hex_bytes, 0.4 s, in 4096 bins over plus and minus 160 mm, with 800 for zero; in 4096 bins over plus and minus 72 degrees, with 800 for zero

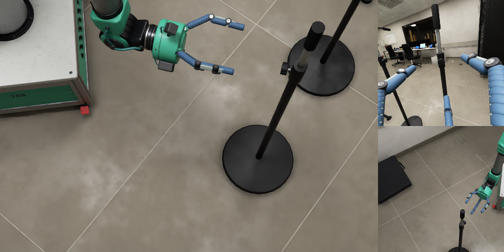R 102 1124 540, 97 1 -25, -20 -59 -79, 128. Camera 1959, -1 95 31, 100 1 0

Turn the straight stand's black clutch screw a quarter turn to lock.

7FC8047B2800800800000
